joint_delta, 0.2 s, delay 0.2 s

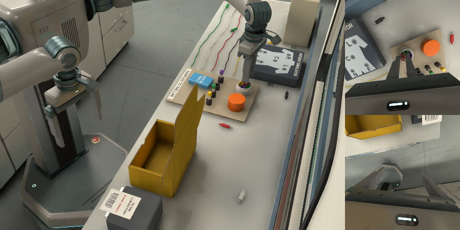R joints 108 48 -87 123 -71 97 -103, 475 -216 157, 0 0 -100, 0 -100 0, 128. L joints 96 52 -90 84 93 -95 37, 664 405 72, 0 0 -100, 8 -100 0, 19. Torso joints 636. Base. Camera 1192 -646 956, -47 55 -69, 76 65 0

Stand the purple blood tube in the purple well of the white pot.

R504499502498504503500500 L536523501558524472537506 T497
